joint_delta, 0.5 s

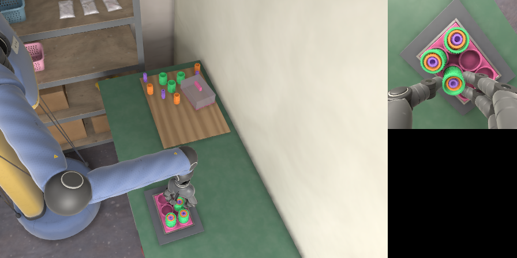R joints 94 77 -119 96 -66 -1 -24, 597 -688 944, -2 1 -100, -67 74 2, 33, tips 0 -28 176, 15 28 178, -15 27 177. Torso joints 892. Camera 335 -1280 2363, 26 53 -81, 92 -38 5

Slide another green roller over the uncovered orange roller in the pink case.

R494499500499506499499485t500521493i500484495m500483495
